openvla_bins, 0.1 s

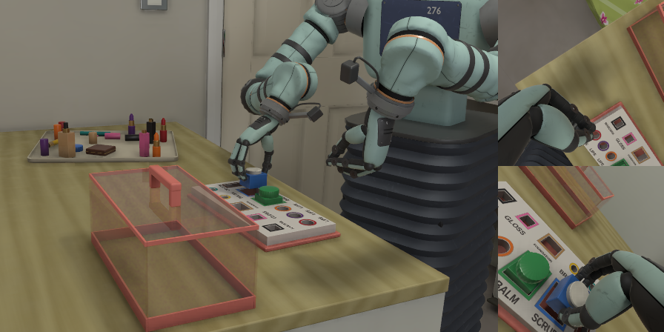R 8 14 1181, -3 96 27, -86 11 -49, 36, tips 13 15 105, 20 63 105, 6 63 105. L 128 -7 892, -61 27 74, -30 -95 9, 0, tips 10 -34 103, 19 -39 104, 3 -41 105. Base. Camera 1195, 4 -96 -27

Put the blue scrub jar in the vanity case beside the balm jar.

128 131 129 132 126 128 67 128 128 128 128 128 128 128 128 128 128 128 128 128 128 128 0 128 128 128 128 128 128 128 128 128 128 128 128
